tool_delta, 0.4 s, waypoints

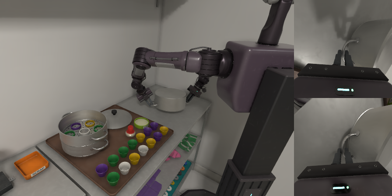R 359 619 1212, -52 84 -16, -80 -54 -25, 11. L 64 618 1125, 52 84 16, 80 -55 25, 10. Base. Camera 676, 3 45 89, 100 -6 0

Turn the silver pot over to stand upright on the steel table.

R540557463443502498489 L448514437443502498490 B500500500
